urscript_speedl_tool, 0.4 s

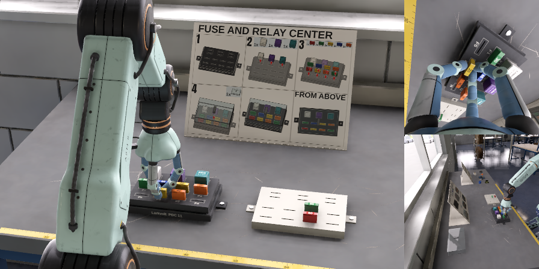R -111 791 1229, 0 100 0, 22 0 97, 10, tips 0 -18 145, 8 7 146, -8 7 146. Base. Camera 844, -1 47 88, 100 3 0

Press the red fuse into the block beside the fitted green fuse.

speedl(in_tool([0.000, 0.000, -0.015, 0.00, 0.00, 0.00]), a=5)
rq_move(200)
set_thumb([0.000, 0.003, 0.002])
set_index([0.024, 0.008, 0.001])
set_middle([-0.021, 0.007, 0.002])
set_base([0.000, 0.000, 0.000])
